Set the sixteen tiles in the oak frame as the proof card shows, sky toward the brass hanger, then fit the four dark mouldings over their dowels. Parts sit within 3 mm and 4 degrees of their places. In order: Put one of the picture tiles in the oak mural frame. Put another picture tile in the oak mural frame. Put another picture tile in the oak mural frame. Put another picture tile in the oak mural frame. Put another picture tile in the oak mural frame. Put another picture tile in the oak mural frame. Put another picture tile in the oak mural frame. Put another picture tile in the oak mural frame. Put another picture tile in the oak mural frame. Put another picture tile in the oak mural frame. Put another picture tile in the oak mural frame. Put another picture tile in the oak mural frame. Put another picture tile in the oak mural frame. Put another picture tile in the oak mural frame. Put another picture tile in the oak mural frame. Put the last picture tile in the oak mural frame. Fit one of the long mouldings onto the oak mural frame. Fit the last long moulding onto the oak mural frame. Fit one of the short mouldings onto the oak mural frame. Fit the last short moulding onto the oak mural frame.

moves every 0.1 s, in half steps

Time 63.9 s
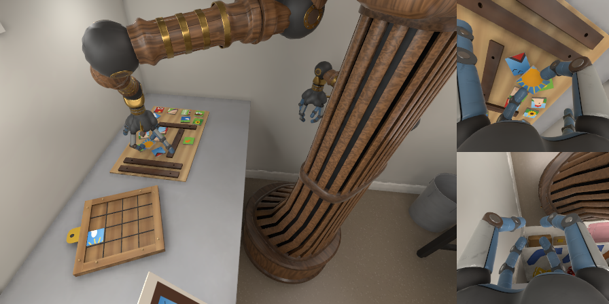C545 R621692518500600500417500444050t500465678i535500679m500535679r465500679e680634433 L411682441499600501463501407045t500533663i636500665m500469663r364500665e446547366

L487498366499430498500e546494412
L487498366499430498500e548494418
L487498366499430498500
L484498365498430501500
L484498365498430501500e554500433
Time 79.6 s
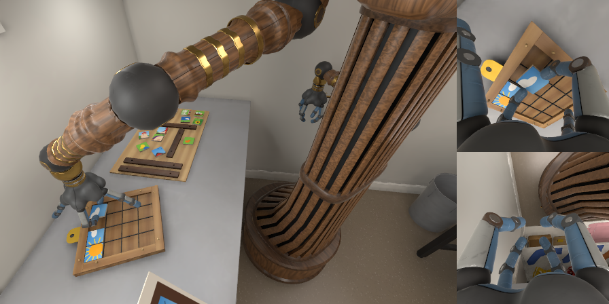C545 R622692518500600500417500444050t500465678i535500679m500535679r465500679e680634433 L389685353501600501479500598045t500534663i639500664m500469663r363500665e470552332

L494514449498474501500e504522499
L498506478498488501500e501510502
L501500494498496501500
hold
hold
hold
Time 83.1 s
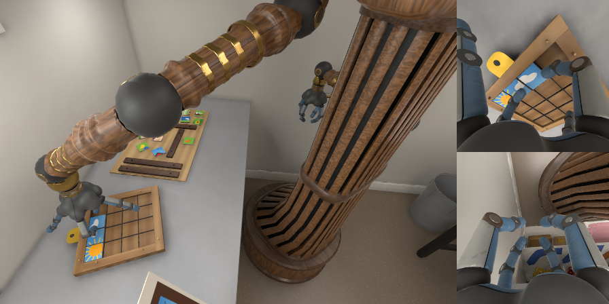C545 R622693518500600500417500444050t500465678i535500679m500535679r465500679e680634433 L388688349500600500470500595051t500535665i638500664m500464665r358500661e471556332

L507474519500508500500r497500497e494478499
L515476546500518500500t500501501i505500496e499476498
L528480572500530500500i505500496r499500499e496474501
L537484600500540500500r495500496e483476511
L544490623500544500500r495500496e476480518
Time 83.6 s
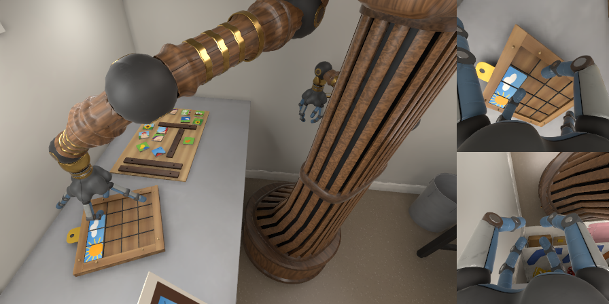C545 R622693518500600500417500444050t500465678i535500679m500535679r465500679e680634433 L394683365499600500493500600052t500536666i645500659m500464666r356500660e470548332

Re500500500 L546496631500546500500e469484529
L547498633502546499500e464490538
L546498631500544497500e460496546
Re500502500 L549500632500544497500e459502549
L547498633500546500500e459500552
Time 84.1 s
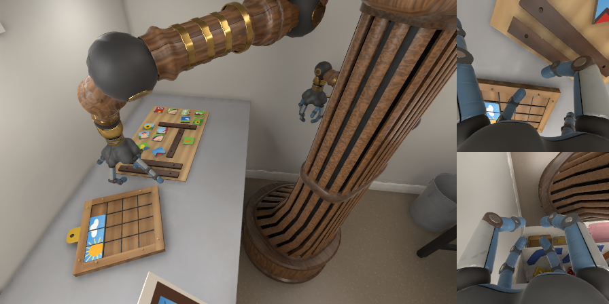C545 R621693518500600500417500444050t500465678i535500679m500535679r465500679e680633433 L405682398500600499532501595053t500536666i646500658m500464666r355500659e459544343

L549500632500546500500e455506563
L547506630502544499500e455514570
L547516626502544499500e456520577
L539522606502540499500
L532524584500534500500
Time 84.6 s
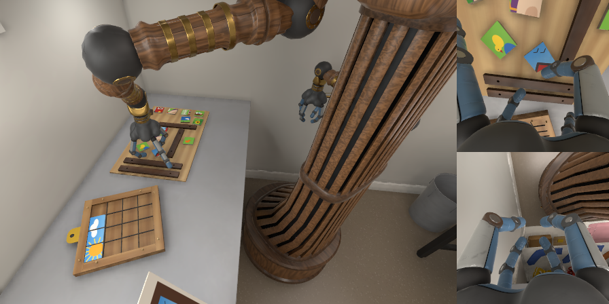C545 R621693518500600500417500444050t500465678i535500679m500535679r465500679e680634433 L419686436500600499572500569053t500536666i646500658m500464666r355500659e447548362

L522516551501522502500
L511508524503510500500e500526507
L505502506502504499500e505520496
L503498500
hold
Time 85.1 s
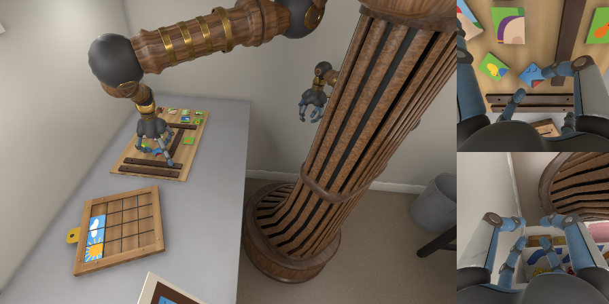C545 R621693518500600500417500444050t500465678i535500679m500535679r465500679e680633433 L421689444500600500579500561053t500536666i646500658m500464666r355500659e446553367

hold
L503508498
L502518496501500502500
L502522496
L503520498t500498498m500503497
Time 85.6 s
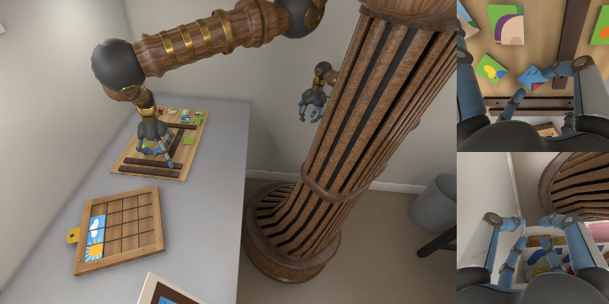C545 R621693518500600500417500444050t500465678i535500679m500535679r465500679e680634433 L421693443500600500579500561053t500536666i646500658m500464666r355500659e446556367

L503514500t500495497m500505497
L501508502
Lm500504499
Lt500503502m500502499
Lt500501501i496500503m500505498r501500501
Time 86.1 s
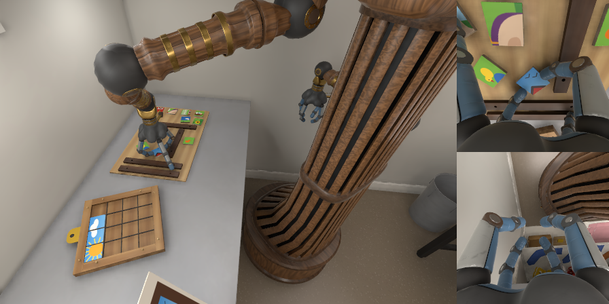C545 R621693518500600500417500444050t500465678i535500679m500535679r465500679e680633433 L421695444500600500579500561046t500533664i646500658m500468663r355500659e447558367

Li493500506r505500504
Lt500497498i492500506r506500505
Li492500506r506500505
Lt500497498i492500506r507500505
Lt500498499i492500506r505500504
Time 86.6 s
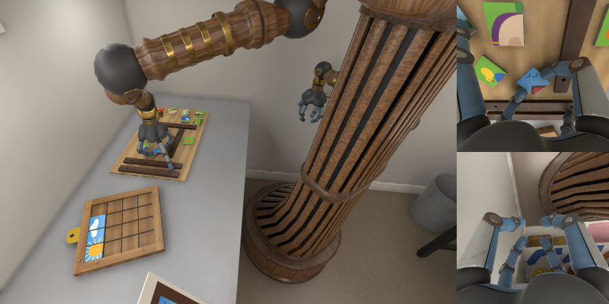C545 R621693518500600500417500444050t500465678i535500679m500535679r465500679e680634433 L421695444499600501579500561045t500533664i638500664m500469663r362500665e447558367

L504496499t500499499i492500506r503500502
L504490499m500503499r502500501
L503482498t500499499i495500503r500500499
L503474498i498500501r501500500e496480501
L501466494499498498500i501500499m500502499e496474498
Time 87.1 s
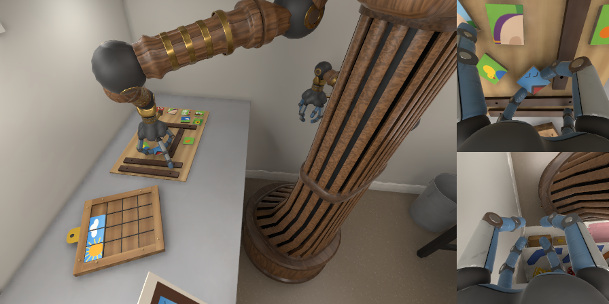C545 R621693518500600500417500444050t500465678i535500679m500535679r465500679e680634433 L422692443499600501579500561045t500534664i631500669m500469663r366500667e446555366

L493460485500492500500i503500498e502472486
L485462461500480500500r499500500
L474468437500470500500r499500499
L463478413500462500500i502500499r499500499e530486441
L454486394500456500500e533490442
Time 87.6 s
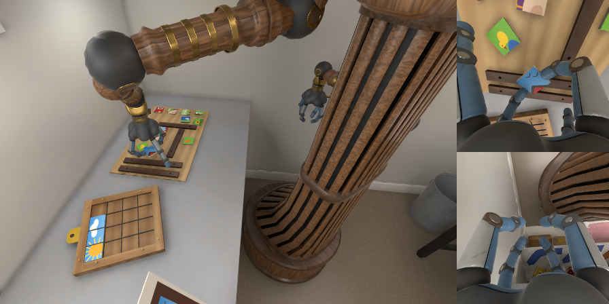C545 R621693518500600500417500444050t500465678i535500679m500535679r465500679e680634433 L415683430499600500564500577045t500534664i635500666m500469663r366500666e451548356

L450492387500454500500i501500499r498500499e536492442
L450496387500454500500e537498446
L450496387500456500500e536506452
L450498387500456500500e532508460
L450498387498454501500e528510468
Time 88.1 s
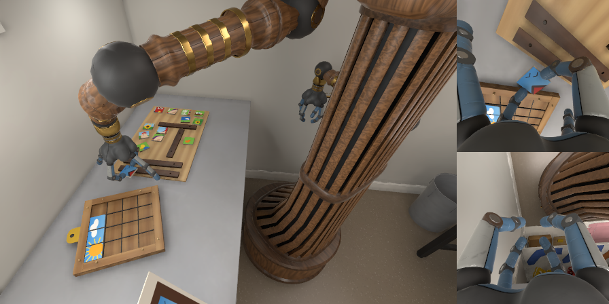C545 R621693518500600500417500444050t500465678i535500679m500535679r465500679e680634433 L401682398500600501524499597045t500534664i636500666m500469663r363500665e461548341

L450498387498454501500e525512473
L452504388498454501500e518522481
L454512391498456501500e516528488
L461516407500460503500e509530495
L469518428500466503500e504528502
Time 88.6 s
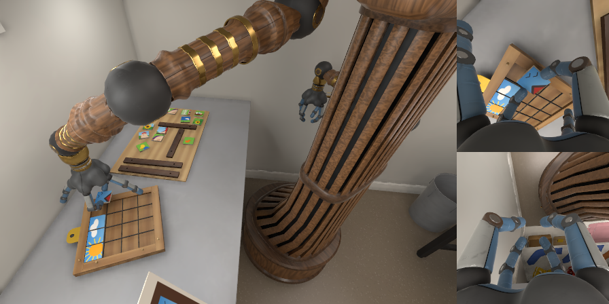C545 R621692518500600500417500444050t500465678i535500679m500535679r465500679e680634433 L387685368500600500481500598045t500534664i636500665m500469663r364500665e466554336

L483514458498478501500
L491504482498490501500
L499500496
hold
hold
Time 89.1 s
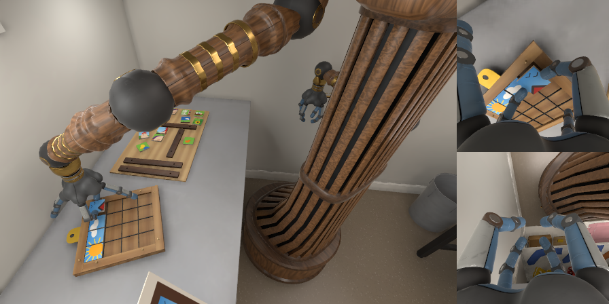C545 R622693518500600500417500444050t500465678i535500679m500535679r465500679e680634433 L384687361500600500470500595045t500534664i636500665m500469663r364500665e466557337

hold
hold
L501498502
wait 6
L502506499
L502514499498498501500
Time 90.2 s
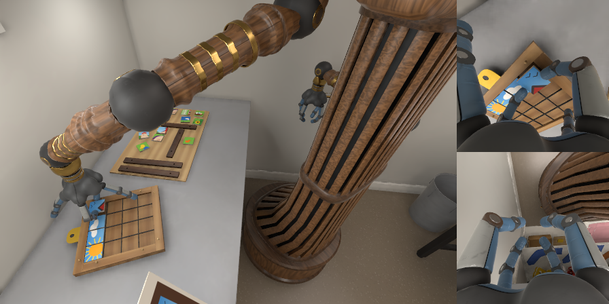C545 R621693518500600500417500444050t500465678i535500679m500535679r465500679e680634433 L384688361500600500470500596045t500534664i636500665m500469663r364500665e466558337

L502516499
L502512499500500500500
L503508500
L501506502
L501504502
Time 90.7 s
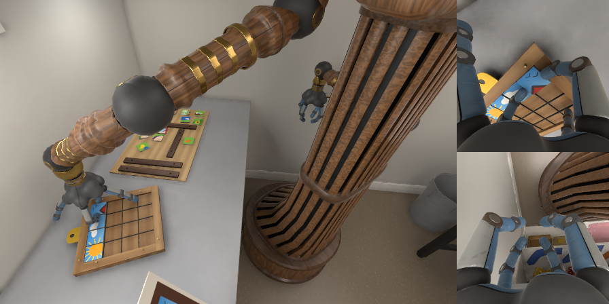C545 R621693518500600500417500444050t500465678i535500679m500535679r465500679e680634433 L384692361500600500470500595045t500533664i636500665m500469663r364500665e466561338

L501502502
L502502499
hold
Lt500500501i501500500m501502499
hold
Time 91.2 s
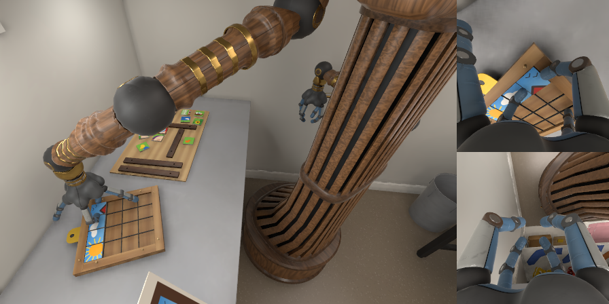C545 R622693518500600500417500444050t500465678i535500679m500535679r465500679e680634433 L384692362500600500470500595045t500533663i637500665m500469663r364500665e466561339

Lt500499500
Lt500499500i499500500m500501500
L503498500t500501500m500499500
Lt500501502m500498500
L502494499t500503505m500497500
L502488499t500505506m500497501
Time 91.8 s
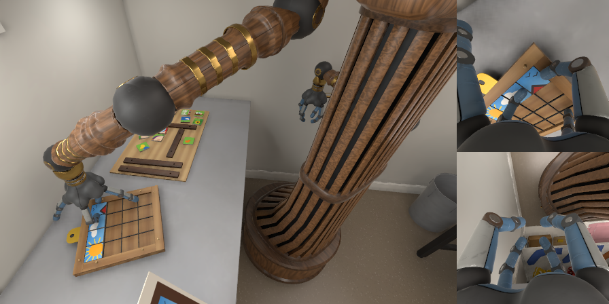C545 R621693518500600500417500444050t500465678i535500679m500535679r465500679e680634433 L384692361500600500470500595047t500534665i636500665m500467663r364500665e466561338

L503486500t500504503
L502482503t500506504
L502476503t500500499i503500498m500498503r497500497e494484499
L505474506t500497496i506500495r494500495
L508472517t500497497i507500494r493500494
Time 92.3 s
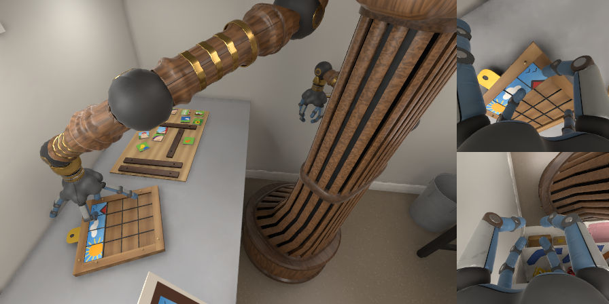C545 R621693518500600500417500444050t500465678i535500679m500535679r465500679e680634433 L384687362500600500470500595054t500537667i639500663m500464666r361500663e466556337

L516476543i506500495r494500495
L522480574r496500497
L531486605i503500498m500500499e477480520
L535490627500502500500r499500499e469482532
L534494636500510500500e461488545
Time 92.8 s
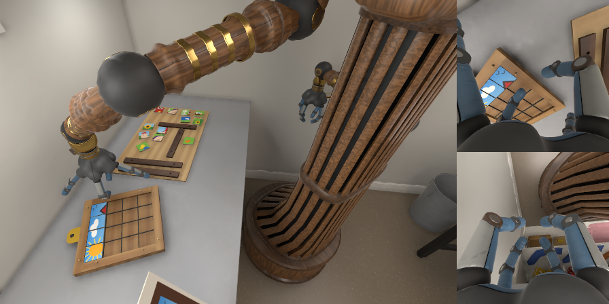C545 R622693518500600500417500444050t500465678i535500679m500535679r465500679e680634433 L390682385499600500470500596053t500536666i646500657m500464666r355500658e462550340

L532498637502522499500e457496556
L528500638502544499500
L524500638500564500500
L521498638499574498500e454510578
L516496639500580500500e451506591
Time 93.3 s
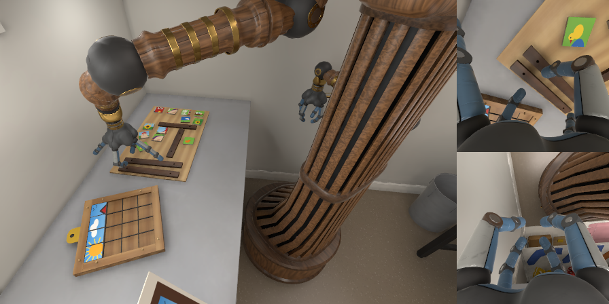C545 R621693518500600500417500444050t500465678i535500679m500535679r465500679e680633433 L397683424500600499518501598053t500536666i646500657m500464666r354500657e450550359

L512496640500582500500e457508594
L508498638502580499500e463516597
L505498638502580499500e467518604
L501498638500580500500e471518613
L498508638500580500500e479528620
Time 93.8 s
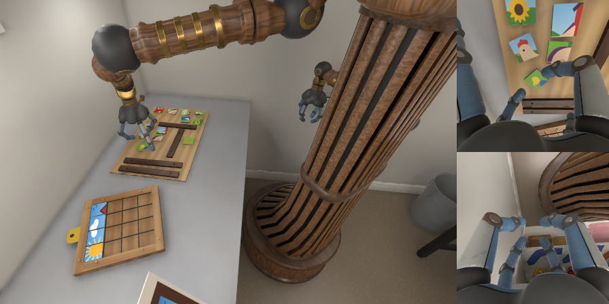C545 R621693518500600500417500444050t500465678i535500679m500535679r465500679e680634433 L399683463500600499583500556053t500536666i646500657m500464666r354500657e439554388

L494516633501580502500e490536614
L494520613501572502500e496538606
L494522588501560502500e503534586
L496516554501540502500e506526556
L500508523501520502500e504514525
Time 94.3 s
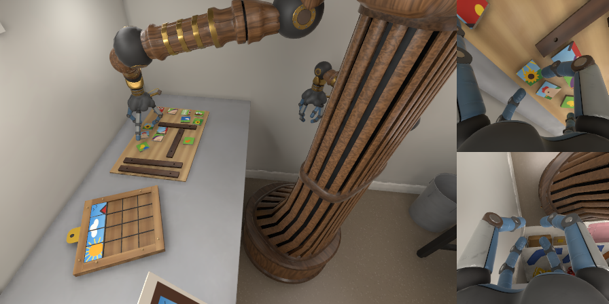C545 R621693518500600500417500444050t500465678i535500679m500535679r465500679e681633433 L397689492501600499600499497053t500536666i646500657m500464666r354500657e438563414

L499502506
hold
hold
hold
hold
hold
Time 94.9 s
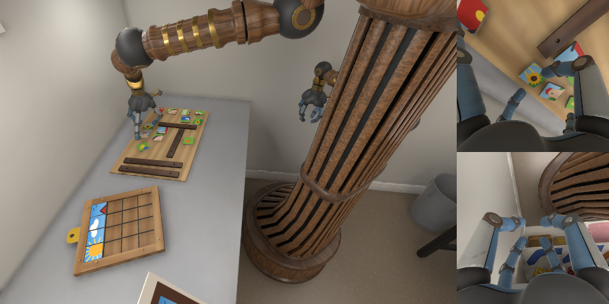C545 R621693518500600500417500444050t500465678i535500679m500535679r465500679e680634433 L396689493500600499600500494053t500536666i646500657m500464666r354500657e438563415

L503496498
hold
hold
hold
L506506495
L508516494501502502500
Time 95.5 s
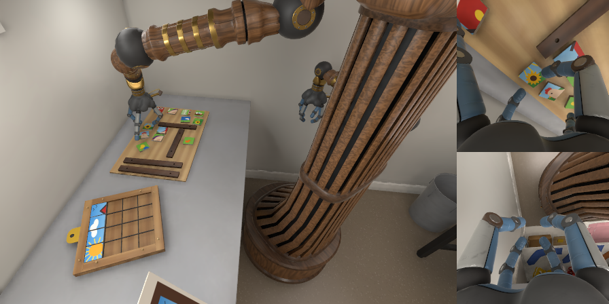C545 R621693518500600500417500444050t500465678i535500679m500535679r465500679e680634433 L397690492500600499600500494053t500536666i646500657m500464666r354500657e439563414

L506520495
L503520498t500498498m500503497
L503514500500500500500t500495496m500505497
L503508500m500505498
Lm500504499
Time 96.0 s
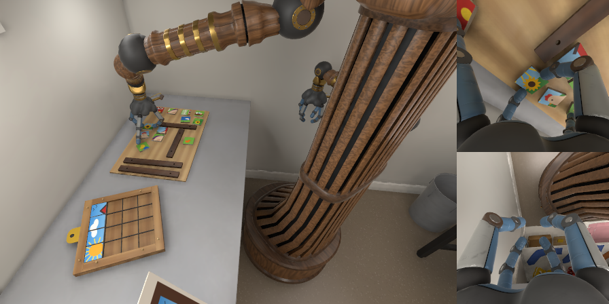C545 R621693518500600500417500444050t500465678i535500679m500535679r465500679e680634433 L397695492500600500600500494045t500532663i646500657m500468663r354500657e440567415

Lt500500501m500501500
Lt500501502i497500502m500504498r502500502
Li493500506m500505497r505500505
Lt500499500i492500506m500506497r507500506
Lt500498499i492500506m500505498r508500506
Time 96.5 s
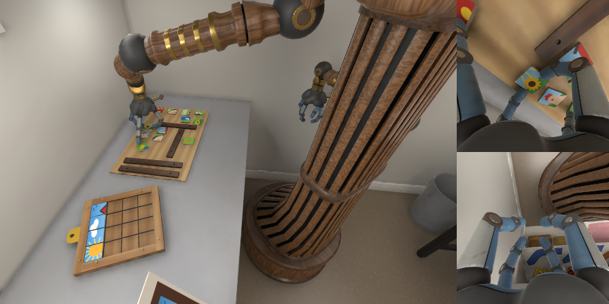C545 R621693518500600500417500444050t500465678i535500679m500535679r465500679e680634433 L397695491500600500600500494045t500533664i641500662m500468663r358500661e439567415

Lt500499499i492500506r507500505
Lm500504498r508500506e506520495
L504502499r508500506e512538486
Lt500499499i493500505m500502499r506501504e515548483
Li494500504r502501501e516550485
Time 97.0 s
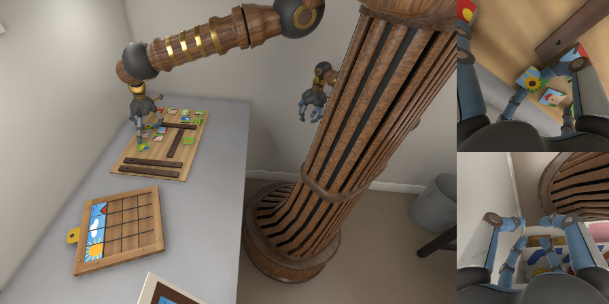C545 R621693518500600500417500444050t500465678i535500679m500535679r465500679e680634433 L397695492500600500600500493045t500534664i638499664m500469663r366499667e441573412

Li495501503r501501500e519548485
Li496501503r500501500e521552488
Li497501502r500501500e522552493
Li498501502r500501500e524550494
Lm500502500r499501500e526550498
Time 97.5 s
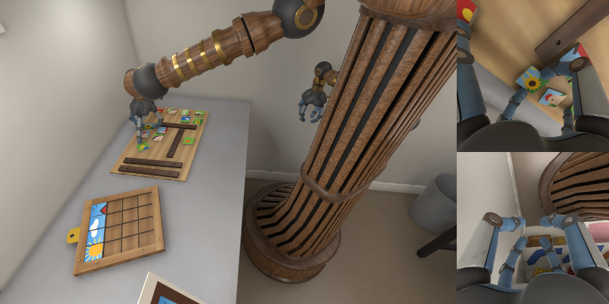C545 R621693518500600500417500444050t500465678i535500679m500535679r465500679e680634433 L397695492500600500600500493045t500533664i638500664m500469663r365499666e447586408

Le526550500
Le525548503
Lt500499499r500500499e526546508
Lr498500499e529544511
Li498500501r500500499e528542514
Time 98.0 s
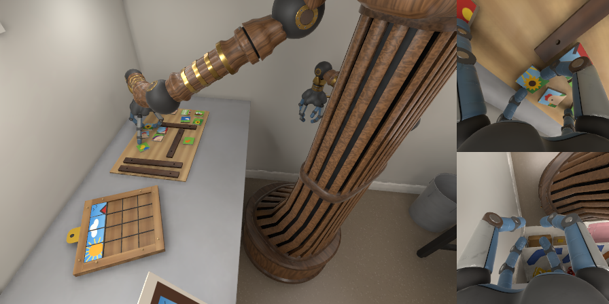C545 R621693518500600500417500444050t500465678i535500679m500535679r465500679e680634433 L397695492500600501600500494045t500534663i638500664m500469663r363500665e454599407

Le528540516
Le529540518
Le527538519
Le527536522
L503500500e528534524
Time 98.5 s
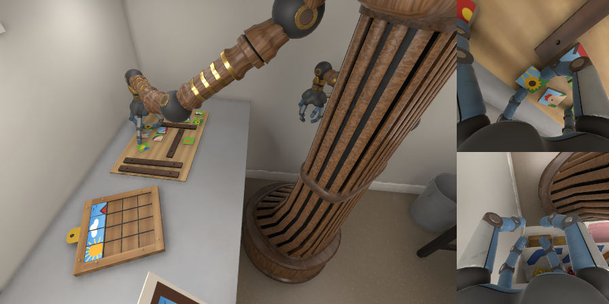C545 R621693518500600500417500444050t500465678i535500679m500535679r465500679e680634433 L397695492500600501600500493045t500534663i638500663m500469663r364500665e462610411

Le527530525
Le527528525
Le526526528
Le526524528
Le525522529
